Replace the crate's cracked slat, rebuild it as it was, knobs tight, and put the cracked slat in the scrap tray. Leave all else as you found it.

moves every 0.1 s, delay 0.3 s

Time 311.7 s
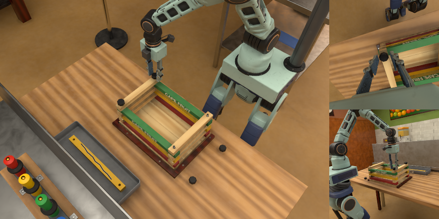C555 R487745471500600500582500442041e551619447

R500500500500443501500
R500500500500442501500
R500500500500443500500
R500500500500443500500
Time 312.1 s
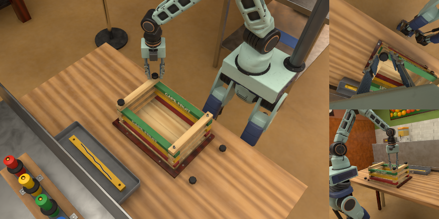C555 R487745471501600500597499524041e551616455

R500500500500443500500
R500500501500443500500
R500500500499442500500
R500500500499443500500
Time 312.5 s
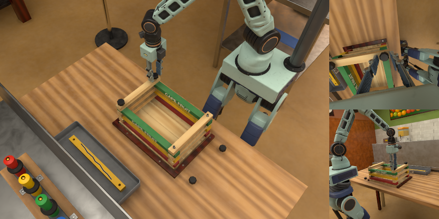C555 R487745471501600500546500589041e551615461

R500499500500443501500
R500500500500443501500
R500500500500443500500
R499500501500443500500
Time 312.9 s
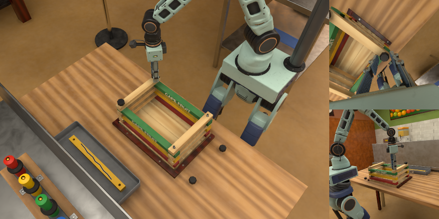C555 R487745471501600499463501593041e551614467

R499500500500443500500
R500500500500442501500
R500500500500442501500
R501500501500443500500
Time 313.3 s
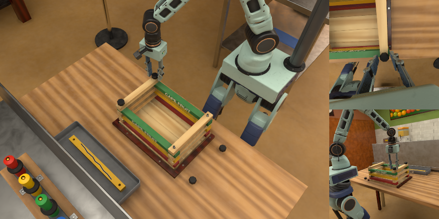C555 R487745471501600500406501533041e551614472

R500500500500444500460
R500500500500462500500
R500500500500485500500
hold
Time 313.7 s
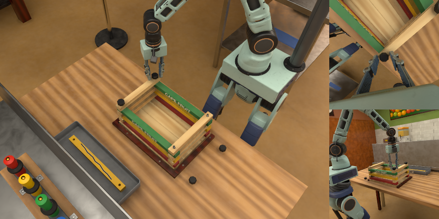C555 R487745471501600500413500450041e551614477

hold
hold
R500500500500502500500
R500500500500519500500
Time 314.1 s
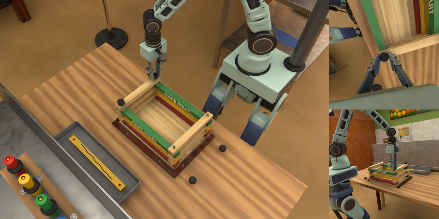C555 R487745471500600500427500431030e551614477

R500500500500541500500
R500500500500554500500
R500500500500557500500
R500500499500557500500
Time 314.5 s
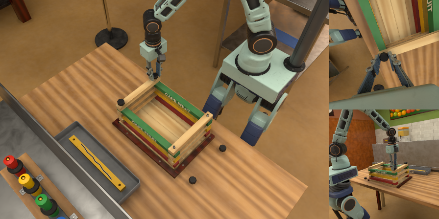C555 R487745471500600500415500447029e551614476

R500500499500557499500
R500500499499557499500
R500500499499557500500
R500500499500558500500
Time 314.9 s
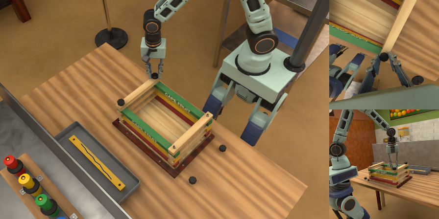C555 R487745471500600500404500528029e551614471

R500500499500557499500
R500500499500557499500
R501500499500557500500
R501500499500557500500
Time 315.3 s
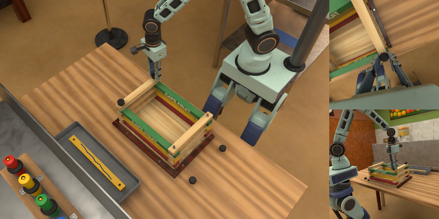C555 R487745471500600500459500591029e551615466

R501500499500556499500
R501500499499557499500
R501500499500556499500
R501500498500557499500
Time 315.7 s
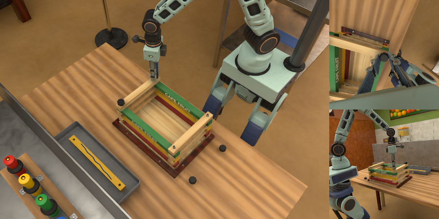C555 R487745471500600500541500591029e551615461

R501501498500557499500
R501501498500557500500e500506480
R501501499500557500500
R501501499500557499500
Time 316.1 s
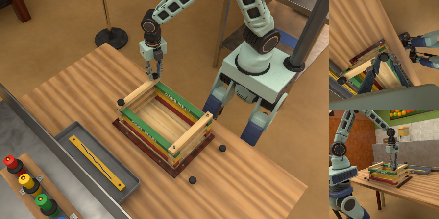C555 R487745471501600500596499529029e551617455

R501501498500557499500
R501501498500557499500
R501501498500556499500
R501501498500538499500
